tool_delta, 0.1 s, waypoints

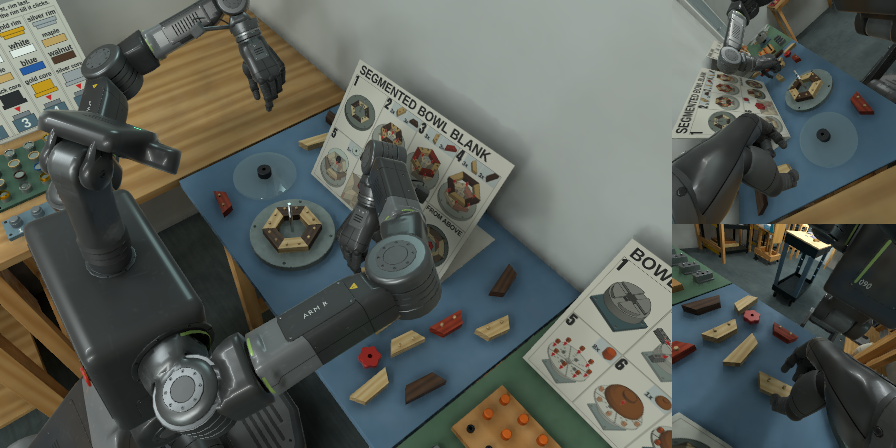R 64 880 571, 21 96 -17, -70 3 -72, 22, tips 15 21 124, 15 72 125, 7 44 74, -10 40 66, -22 39 60. L -175 767 957, -1 100 0, -59 0 81, 22, tips 15 -21 124, 15 -72 125, 6 -44 74, -10 -40 66, -21 -39 60. Base. Camera 931, -1 79 61, 100 1 0

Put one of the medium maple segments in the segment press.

R495501512500500500499t500500500i500501500m500500500r500500500l500500500 L500500500500500498501t500500500i500500500m500500500r500500499l500500500 B500500500
